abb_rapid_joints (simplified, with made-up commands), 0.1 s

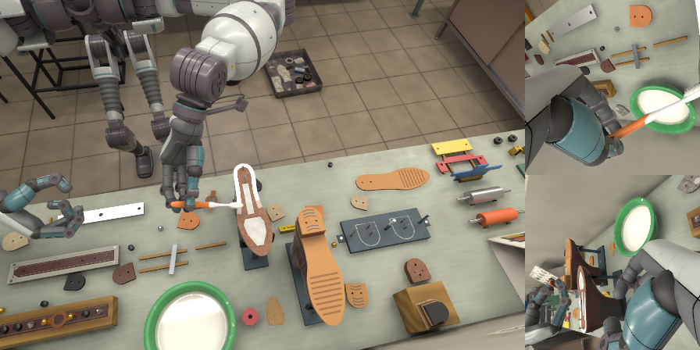R joints 116 43 -66 91 119 -47 82, 841 0 299, -25 97 -1, 78 19 -59, 16, tips 24 33 133, 26 84 136, 9 54 93. L joints 147 50 -94 91 103 -57 -122, 924 220 322, 93 -13 -34, 35 59 73, 4, tips 21 -46 154, 30 -70 154, 6 -70 155. Torso joints 280. Base. Camera 1229 277 909, -48 16 -86, 27 96 3
T_ROB_R: MoveAbsJ [115.7,43.0,-66.3,90.6,119.3,-47.1,81.7], v10, fine, tool0;
T_ROB_R: g_MoveTo 16.0;
T_ROB_R: Set_thumb [24.0,32.8,133.3];
T_ROB_R: Set_index [26.0,83.9,135.6];
T_ROB_R: Set_middle [8.6,54.5,93.0];
T_ROB_L: MoveAbsJ [146.5,50.3,-94.1,90.5,102.6,-56.9,-121.6], v10, fine, tool0;
T_ROB_L: g_MoveTo 3.6;
T_ROB_L: Set_thumb [21.1,-46.0,153.7];
T_ROB_L: Set_index [29.6,-69.7,153.7];
T_ROB_L: Set_middle [5.8,-70.2,154.5];
Set_torso [279.6];
Set_base [0.0,0.0,0.0];

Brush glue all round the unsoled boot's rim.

T_ROB_R: g_MoveTo 16.1;
T_ROB_R: Set_thumb [24.2,32.2,133.3];
T_ROB_R: Set_index [26.1,83.9,135.5];
T_ROB_R: Set_middle [8.6,54.5,93.1];
T_ROB_L: MoveAbsJ [146.5,50.4,-94.1,90.6,102.6,-56.7,-121.6], v10, fine, tool0;
T_ROB_L: g_MoveTo 0.0;
T_ROB_L: Set_thumb [22.6,-69.1,145.1];
T_ROB_L: Set_index [30.0,-55.9,148.1];
T_ROB_L: Set_middle [6.4,-60.9,150.0];
Set_base [0.0,0.2,0.0];
